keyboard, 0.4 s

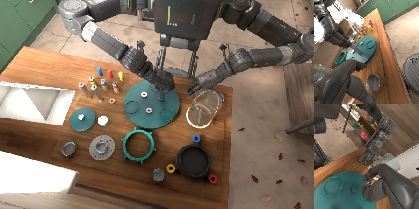R 31 625 395, -1 100 1, 100 1 1, 16, tips 14 33 124, 23 63 125, 6 64 125, -10 40 61, -21 40 55. L 218 691 436, 0 100 0, 98 0 19, 96, tips 15 12 123, 21 -106 124, 4 -106 125, -13 -107 122, -28 -104 102. Base. Camera 755, 1 89 45, 100 -1 0

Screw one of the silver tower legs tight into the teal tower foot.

R> w1 e33 x15 thumb 0 0 -1 middle -1 -1 -1 ring 0 1 -3 little 0 1 -2
